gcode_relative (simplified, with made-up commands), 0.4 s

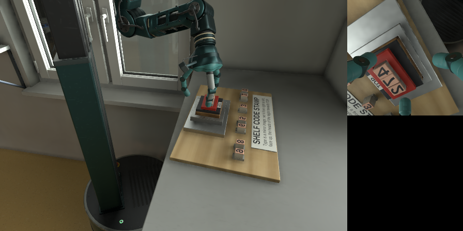R 266 -269 93, 0 0 -100, 4 100 0, 84, tips 0 -51 153, 43 25 153, -43 25 153. Base. Camera 5 -868 463, 22 79 -57, 96 -27 -1

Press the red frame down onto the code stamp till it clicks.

G91 G1 X-2.9 Y1.4 Z-3.0 A0.0 B0.0 C0.0 S107.3
M100 (thumb) 0.0 -3.6 0.0
M100 (index) 3.5 1.8 0.0
M100 (middle) -4.3 2.4 0.1
